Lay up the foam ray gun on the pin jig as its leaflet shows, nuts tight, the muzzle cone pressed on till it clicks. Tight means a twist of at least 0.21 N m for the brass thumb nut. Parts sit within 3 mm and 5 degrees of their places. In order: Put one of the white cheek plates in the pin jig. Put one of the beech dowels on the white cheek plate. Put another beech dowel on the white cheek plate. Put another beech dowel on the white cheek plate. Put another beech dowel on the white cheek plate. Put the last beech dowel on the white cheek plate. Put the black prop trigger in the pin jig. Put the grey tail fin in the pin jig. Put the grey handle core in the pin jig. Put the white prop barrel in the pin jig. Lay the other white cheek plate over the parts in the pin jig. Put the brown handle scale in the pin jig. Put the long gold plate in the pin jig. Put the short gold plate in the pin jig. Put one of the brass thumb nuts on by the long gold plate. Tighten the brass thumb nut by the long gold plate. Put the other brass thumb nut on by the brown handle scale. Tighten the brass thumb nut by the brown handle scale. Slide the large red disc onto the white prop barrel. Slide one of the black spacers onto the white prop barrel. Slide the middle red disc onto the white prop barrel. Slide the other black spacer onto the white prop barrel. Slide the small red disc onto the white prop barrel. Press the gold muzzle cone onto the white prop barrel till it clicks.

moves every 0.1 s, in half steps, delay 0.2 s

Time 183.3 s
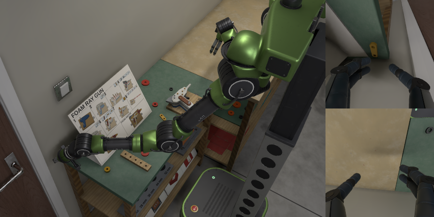C547 R587777632486597522453513413086t500448645i512552647m488551646e626765539 L397808459473582550416505446040t500529645i512472646m488472646e513747442

hold
hold
hold
hold
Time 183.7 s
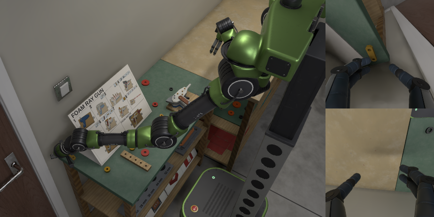C547 R588777632486597522453513413086t500448645i512552647m488551646e626765539 L396808460477587544411500454040t500529645i512472646m488472646e510745443

L504516499
L506532499
L506536499
L506528499
L516514491500500502500
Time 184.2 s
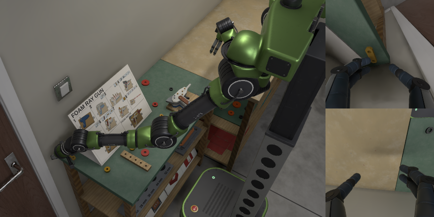C547 R588777632486597522453513413086t500448645i512552647m488551646e626765539 L396812460478587544411501454040t500529645i512472646m488472646e509745443

L530506481
L541500475
L546500471i500500501
L546500471
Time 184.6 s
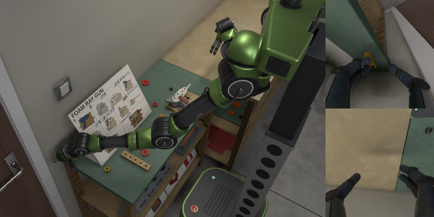C547 R588777633486597522453513413086t500448645i512552647m488551646e626765539 L399814458477587544411500454040t500529645i512472646m488472646e513748442

L544500471
L544502471
L544502471
L546502471i500498500
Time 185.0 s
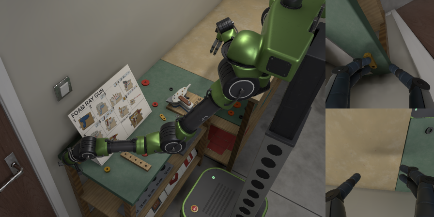C547 R588777632486597522453513413086t500448645i512552647m488551646e626765539 L406814453477587544411500454040t500529645i512473646m488472646e521753441

L546502471500500500500
L546502471
L546500471i500497501
L546500471
